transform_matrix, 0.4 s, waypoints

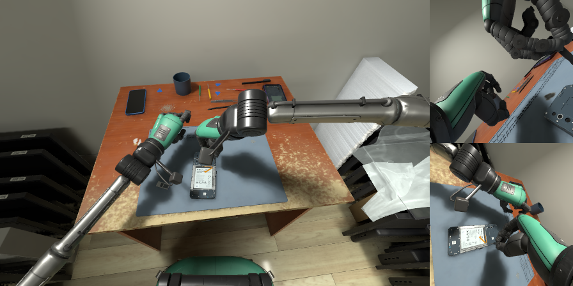R 427 7 845, 0 -10 -99, 65 75 -7, 0, tips 13 38 124, 21 48 122, 4 54 123, -9 33 67, -19 34 62. L 548 95 824, 73 -26 -63, -52 38 -76, 10, tips 17 -29 107, 18 -65 108, 6 -43 74, -10 -40 66, -21 -40 60. Base. Head 0 44. Camera 148 0 1258, 60 0 -80, 0 -100 0
right matrix: -0.758 0.652 0.005 0.427 0.648 0.755 -0.101 0.007 -0.069 -0.073 -0.995 0.845; gripper: 0.000; thumb: 0.013 0.038 0.124; index: 0.021 0.048 0.122; middle: 0.004 0.054 0.123; ring: -0.009 0.033 0.067; little: -0.019 0.034 0.062
left matrix: -0.440 -0.524 0.730 0.548 -0.887 0.383 -0.259 0.095 -0.144 -0.761 -0.633 0.824; gripper: 0.010; thumb: 0.017 -0.029 0.107; index: 0.018 -0.065 0.108; middle: 0.006 -0.043 0.074; ring: -0.010 -0.040 0.066; little: -0.021 -0.040 0.060
base: 0.000 0.000 0.000
head: 0.003 0.766

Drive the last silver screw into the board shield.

right matrix: -0.528 0.848 -0.037 0.429 0.847 0.523 -0.101 0.008 -0.066 -0.085 -0.994 0.844; thumb: 0.011 0.046 0.122; index: 0.020 0.047 0.122; middle: 0.005 0.048 0.120; little: -0.018 0.034 0.063
left matrix: -0.440 -0.524 0.730 0.548 -0.887 0.383 -0.259 0.096 -0.144 -0.761 -0.633 0.824; thumb: 0.017 -0.028 0.107; ring: -0.010 -0.040 0.065; little: -0.022 -0.039 0.059
head: 0.004 0.766
